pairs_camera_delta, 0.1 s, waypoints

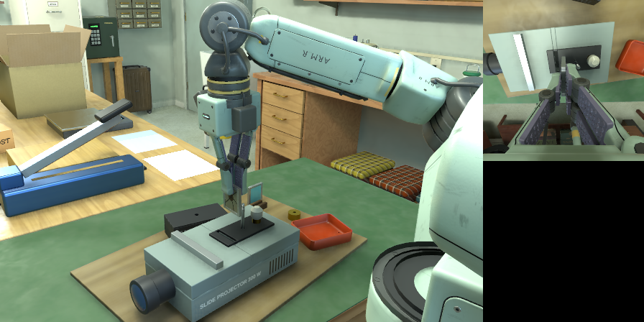R -16 35 703, 2 92 39, 79 -25 56, 5. Base. Camera 471, 2 -93 -36

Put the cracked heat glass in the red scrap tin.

position x=+32 y=-25 z=+15 rotation rx=+2.0 ry=+8.5 rz=-1.0 grip=-5 | base forward=+0 left=+0 turn_left=+0.0
